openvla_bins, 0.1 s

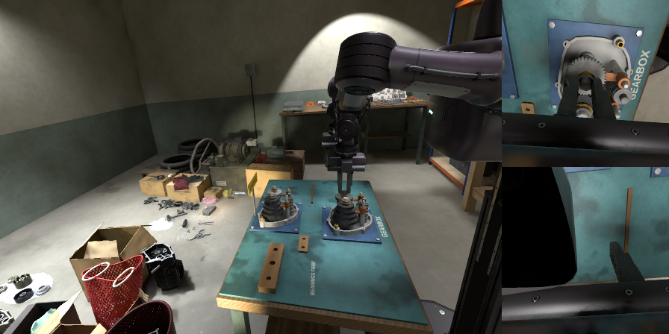R 333 -13 965, 9 93 35, -96 0 26, 60. L 312 73 827, 9 93 36, 96 0 -27, 16. Base. Camera 508, -10 -93 -35

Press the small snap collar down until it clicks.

128 128 128 128 128 128 139 128 125 128 128 128 128 36 128 128 128
